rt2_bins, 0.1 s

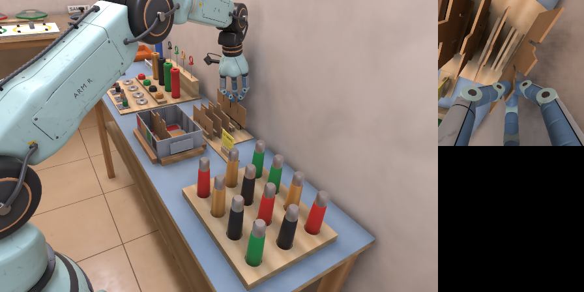R 667 38 97, 14 -6 -99, 91 -39 15, 0, tips 0 -9 146, 5 4 146, -6 4 146. Base. Camera -93 -438 518, 68 47 -57, 60 -80 5

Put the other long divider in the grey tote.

0 128 128 129 128 129 128 214 128 128 128 128 128 128 128 128 128 128 128 128
